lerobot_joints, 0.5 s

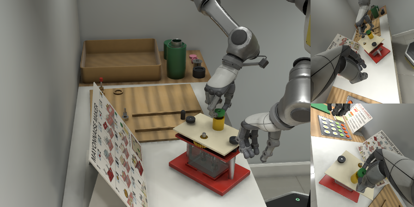R joints 92 33 -97 115 44 -64 96, 599 83 203, 2 0 -100, 93 37 2, 17, tips 16 28 122, 17 74 123, 7 48 68, -11 47 60. L joints 49 64 -28 90 104 -83 -46, 654 359 248, 0 0 -100, -22 98 0, 14, tips 16 -35 134, 25 -66 135, 6 -66 135, -11 -66 131. Torso joints 820. Base. Camera 1283 1121 925, -36 -80 -49, -91 41 0
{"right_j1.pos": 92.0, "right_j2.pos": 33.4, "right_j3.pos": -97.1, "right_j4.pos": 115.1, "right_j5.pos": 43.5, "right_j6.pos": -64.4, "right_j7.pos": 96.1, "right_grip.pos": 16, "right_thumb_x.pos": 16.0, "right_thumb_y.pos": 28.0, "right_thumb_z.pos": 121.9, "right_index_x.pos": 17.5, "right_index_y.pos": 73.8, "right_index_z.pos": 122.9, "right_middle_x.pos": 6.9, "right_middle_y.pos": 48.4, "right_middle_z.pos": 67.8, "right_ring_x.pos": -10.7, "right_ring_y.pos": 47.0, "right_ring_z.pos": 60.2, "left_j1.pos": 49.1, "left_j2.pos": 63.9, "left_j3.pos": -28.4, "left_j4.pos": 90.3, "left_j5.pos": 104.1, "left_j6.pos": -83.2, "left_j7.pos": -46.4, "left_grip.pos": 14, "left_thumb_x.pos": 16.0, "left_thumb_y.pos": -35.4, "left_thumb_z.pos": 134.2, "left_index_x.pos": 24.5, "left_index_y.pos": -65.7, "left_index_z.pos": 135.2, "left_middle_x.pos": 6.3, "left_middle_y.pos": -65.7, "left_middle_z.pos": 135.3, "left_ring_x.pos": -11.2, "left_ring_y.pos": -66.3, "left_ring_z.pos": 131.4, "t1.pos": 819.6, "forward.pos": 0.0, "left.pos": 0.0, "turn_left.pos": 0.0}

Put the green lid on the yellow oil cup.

{"right_j1.pos": 92.0, "right_j2.pos": 33.7, "right_j3.pos": -97.1, "right_j4.pos": 115.2, "right_j5.pos": 43.5, "right_j6.pos": -64.4, "right_j7.pos": 96.1, "right_grip.pos": 1, "right_thumb_x.pos": 16.0, "right_thumb_y.pos": 40.9, "right_thumb_z.pos": 118.6, "right_index_x.pos": 19.2, "right_index_y.pos": 61.6, "right_index_z.pos": 118.4, "right_middle_x.pos": 6.9, "right_middle_y.pos": 48.2, "right_middle_z.pos": 68.1, "right_ring_x.pos": -10.7, "right_ring_y.pos": 46.3, "right_ring_z.pos": 60.5, "left_j1.pos": 49.1, "left_j2.pos": 63.9, "left_j3.pos": -28.4, "left_j4.pos": 90.3, "left_j5.pos": 104.1, "left_j6.pos": -83.2, "left_j7.pos": -46.4, "left_grip.pos": 14, "left_thumb_x.pos": 15.8, "left_thumb_y.pos": -35.8, "left_thumb_z.pos": 134.3, "left_index_x.pos": 24.7, "left_index_y.pos": -65.8, "left_index_z.pos": 135.0, "left_middle_x.pos": 6.3, "left_middle_y.pos": -65.5, "left_middle_z.pos": 135.4, "left_ring_x.pos": -11.3, "left_ring_y.pos": -66.2, "left_ring_z.pos": 131.4, "t1.pos": 819.6, "forward.pos": 0.0, "left.pos": -0.1, "turn_left.pos": 0.0}
